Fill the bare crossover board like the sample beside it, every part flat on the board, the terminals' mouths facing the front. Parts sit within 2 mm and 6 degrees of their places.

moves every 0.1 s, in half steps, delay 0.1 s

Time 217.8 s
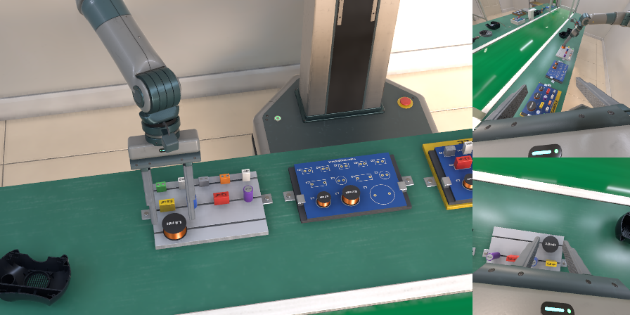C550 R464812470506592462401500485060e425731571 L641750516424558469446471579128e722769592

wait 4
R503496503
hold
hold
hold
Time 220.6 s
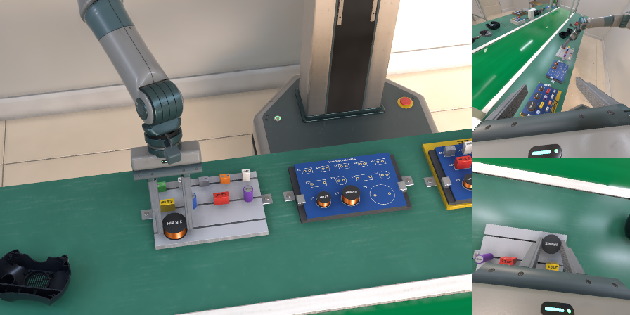C550 R464820470505592462401500486046e425734570 L641750516424558469446471579128e722769592

R525424508
R555432512
R590450519e512494476
R618470524e521500461
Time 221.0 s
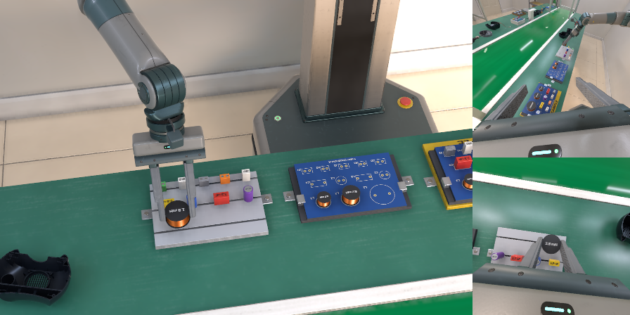C550 R467809471505592462401500486046e425731571 L641750516424558469446471579128e722769592

R634484528
R642492528
R643496530
R643496530
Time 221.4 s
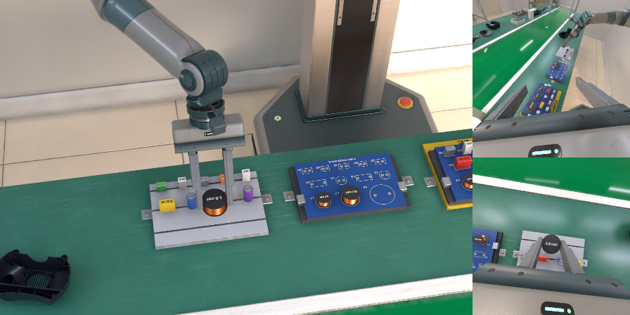C550 R484806474505592462401499486046e428732564 L641750516424558469446471579128e722769592

R643496530
R643496530e566526422
R645498529e572528420
R645498529e579526418
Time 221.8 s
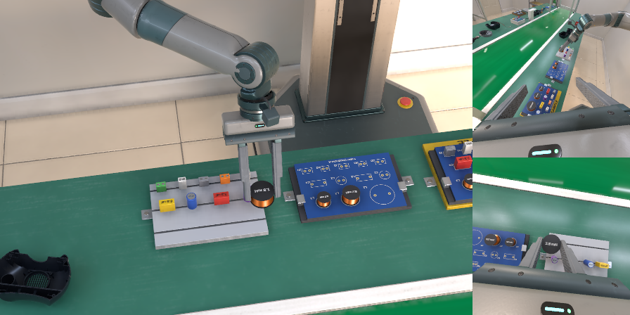C550 R510806479505592462401500486046e437737553 L641750516424558469446471579128e722769592

R645498529e588530418
R643496530e598526418
R643496530e605528420
R643496530e612528424
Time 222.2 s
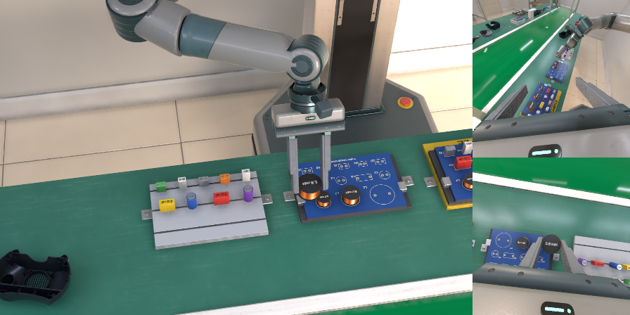C550 R530806483505592462401500486046e450741540 L641750516424558469446471579128e722769592

R638498529e614526430
R630502527e612524439
R613510525499500498500
R593520521
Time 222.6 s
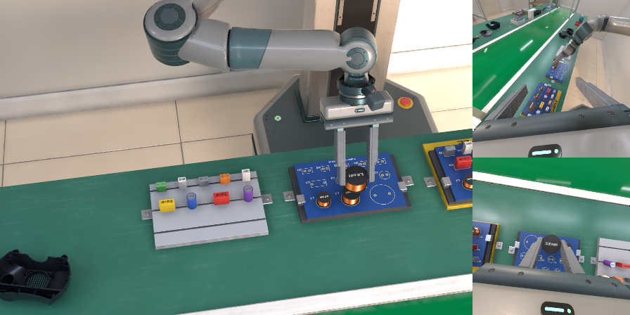C550 R553806487505592462401500486046e468745529 L642750516424558469446471579128e722769592

R566532515
R536546509
R514548505
R503540503
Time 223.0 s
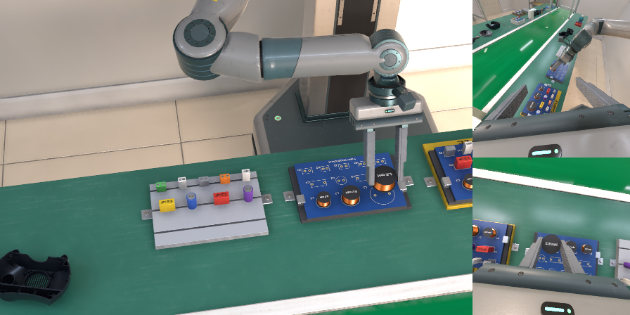C550 R568811490505592462401500486046e480750525 L642750516424558469446471579128e722769592

R501524502
hold
hold
hold
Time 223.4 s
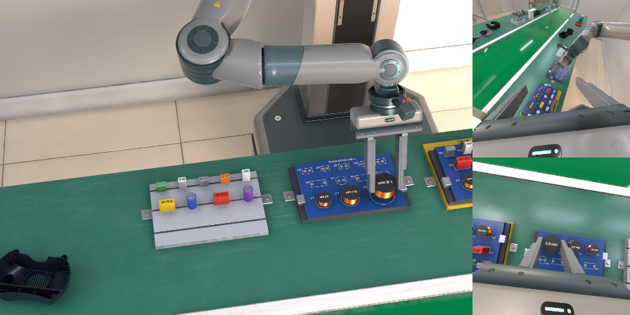C550 R569816491506592462401500486046e480753526 L642750516424558469446471579128e722769592

R499498502
hold
hold
hold
R498498501
R496498501
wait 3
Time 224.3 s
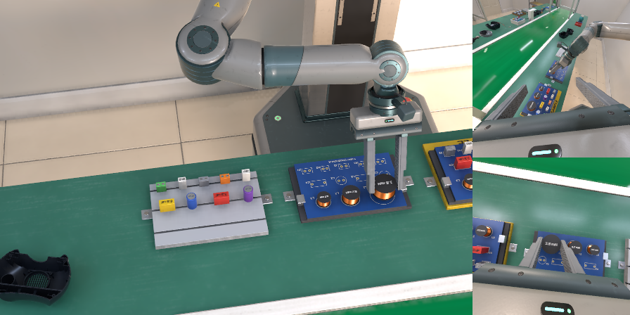C550 R568817491506592462401500486046e480753526 L642750516424558469446471579128e722769592

R499502502
R499504502
R499508502
R499508502
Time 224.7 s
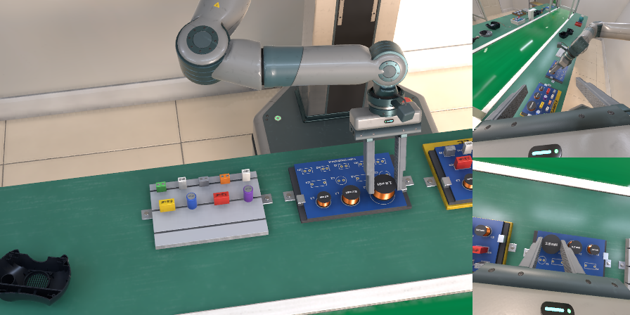C550 R568817491506592462401500486046e480754526 L642750516424558469446471579128e722769592

R499508502
R499508502
R499508502
R501508502
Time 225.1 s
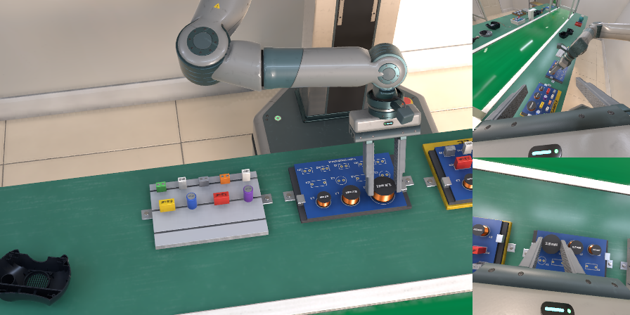C550 R568819491506592462401500486046e480755526 L642750516424558469446471579128e722769592

hold
hold
R498502501500500500510
R498502501500500500508
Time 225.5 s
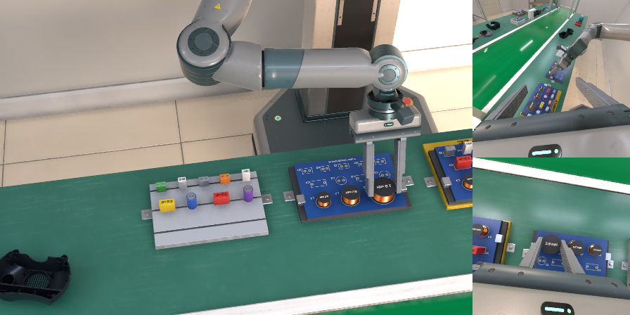C550 R568820491505592462401500486046e480755526 L642750516424558469446471579128e722769592

hold
hold
R499496502
R499482502
R499468502
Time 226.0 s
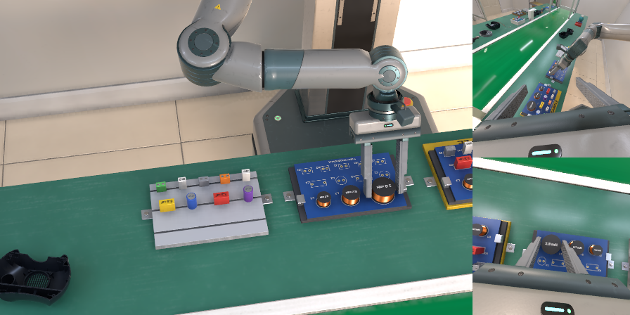C550 R568820491505592462401500486054e480755526 L642750516424558469446471579128e722769592

R496448501e497470490
R490440503e491462490
R467446501
R438460500
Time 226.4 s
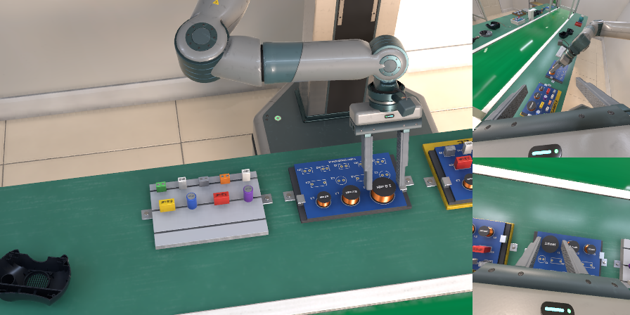C550 R568812491505592462401500486054e480752525 L642750516424558469446471579128e722769592

R404476499502500499500
R382486499502500499492
R368494501504500501500
R363498500504500501484e384472571
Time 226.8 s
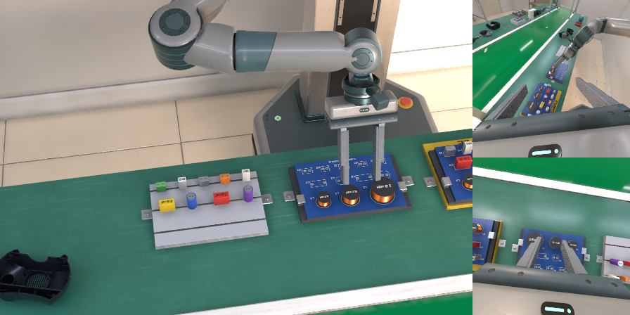C550 R553809490506593462401500486046e468747530 L642750516424558469446471579128e722769592

R363498500e390468575
R363498500502500501497e395464578
R361500500502500501500
R363498500502500501500
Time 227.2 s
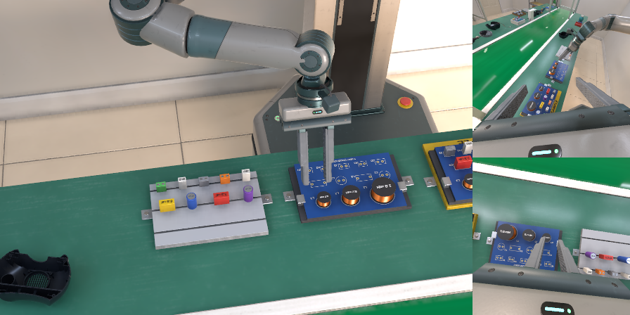C550 R531809490505593464401500485033e450742541 L641750516424558469446471579128e722769592

R367500499
R376502500502500501500
R393508502
R413514501
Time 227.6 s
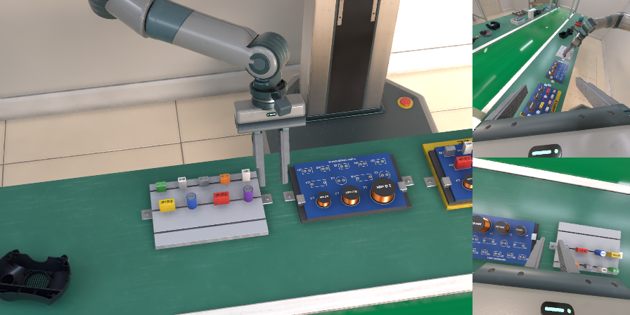C550 R513809489505594465401500485033e436737555 L641750516424558469446471579128e722769592

R442516501
R465516501
R484512500
hold
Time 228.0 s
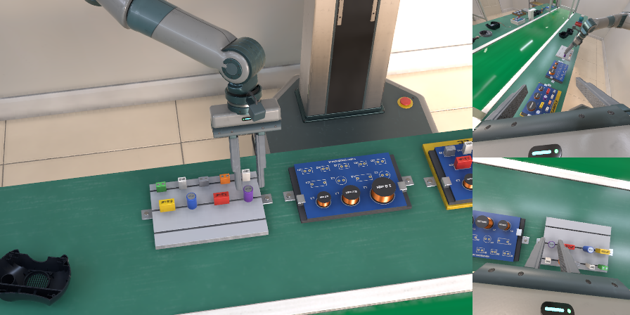C550 R501812489505594466401500485033e430736563 L641750516424558469446471579128e722769592

hold
hold
hold
R501510502
R501522504
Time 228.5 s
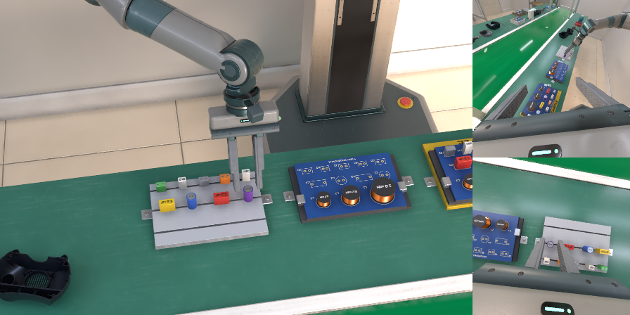C550 R500813489505594466401500485033e430736563 L641750516424558469446471579128e722769592

R501534504
R501538502e505508495
R501532502
R501522502
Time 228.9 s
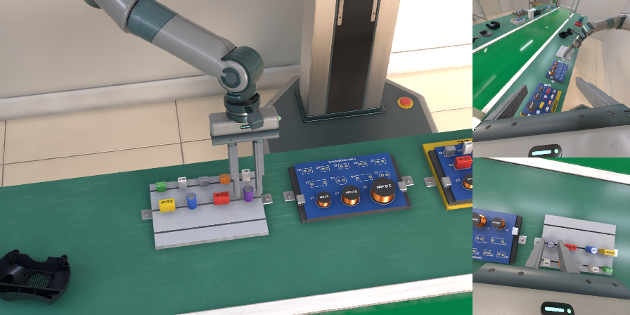C550 R500818489505594466401500485033e430738563 L641750516424558469446471579128e722769592

R501512502
R501506502
hold
hold
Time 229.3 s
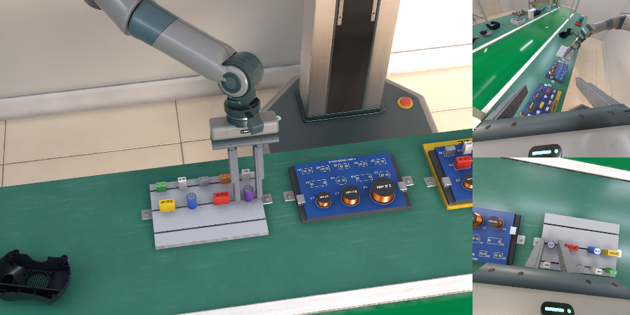C550 R500820489505594466401500485033e431738562 L641750516424558469446471579128e722769592

R501498502500500500467
hold
hold
hold
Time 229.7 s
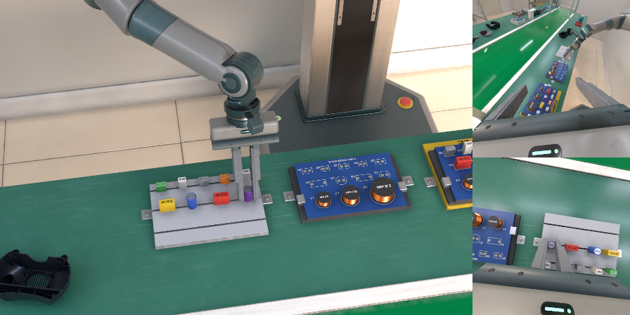C550 R500820489505594466401500485018e431738562 L641750516424558469446471579128e722769592

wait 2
R501496502
R501482502
R501464502
R502440501
R512426505
R540430510
